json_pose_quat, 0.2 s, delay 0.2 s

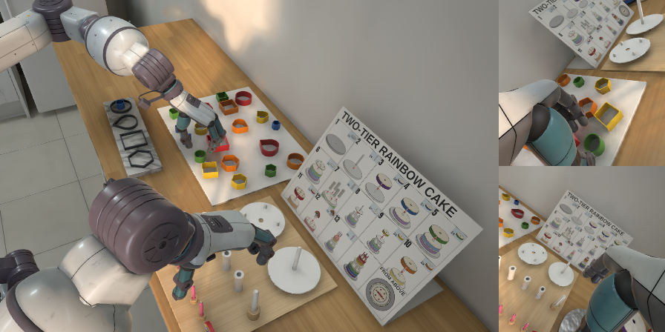R 518 -584 1127, 0 0 -100, 100 0 0, 119, tips 21 -14 152, 30 130 154, 6 130 155. L 735 -92 922, 2 -2 -100, -77 64 -3, 45, tips 22 -25 153, 34 -90 155, 9 -90 154. Base. Camera 339 -887 1711, 42 58 -70, 84 -54 6
{"right": {"position": [0.518, -0.584, 1.127], "rotation": [0.000, 0.707, 0.707, 0.000], "gripper": 0.119, "thumb": [0.021, -0.014, 0.152], "index": [0.030, 0.130, 0.154], "middle": [0.006, 0.130, 0.155]}, "left": {"position": [0.735, -0.092, 0.922], "rotation": [0.005, -0.424, 0.906, -0.012], "gripper": 0.045, "thumb": [0.022, -0.025, 0.153], "index": [0.034, -0.090, 0.155], "middle": [0.009, -0.090, 0.154]}, "base": [0.000, 0.000, 0.000]}

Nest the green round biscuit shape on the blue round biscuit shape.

{"left": {"position": [0.735, -0.090, 0.897], "rotation": [0.005, -0.424, 0.906, -0.013], "index": [0.034, -0.091, 0.155]}}
